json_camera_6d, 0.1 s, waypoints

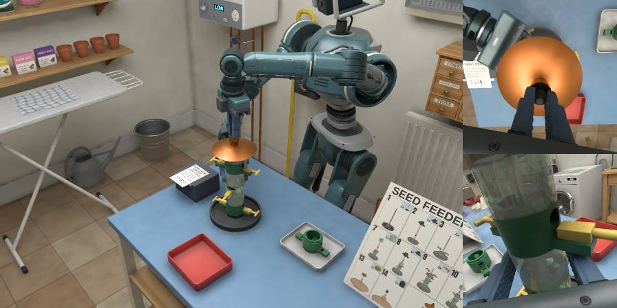R 11 70 1255, 11 68 -73, -99 7 -8, 58. L 8 -65 1170, 2 84 54, 46 47 -75, 14. Base. Camera 1788, -2 -84 -54
{"right": {"position": [0.011, 0.070, 1.255], "rotation": [0.000, -0.732, -0.681, -0.994, 0.073, -0.079], "gripper": 0.058}, "left": {"position": [0.008, -0.065, 1.170], "rotation": [0.889, -0.266, 0.373, 0.458, 0.475, -0.752], "gripper": 0.014}, "base": [0.000, 0.000, 0.000]}

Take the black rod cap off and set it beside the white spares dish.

{"right": {"position": [0.011, 0.070, 1.255], "rotation": [0.001, -0.737, -0.676, -0.993, 0.077, -0.086], "gripper": 0.051}, "left": {"position": [0.008, -0.066, 1.169], "rotation": [0.889, -0.267, 0.372, 0.457, 0.477, -0.751], "gripper": 0.000}, "base": [0.000, 0.000, 0.000]}
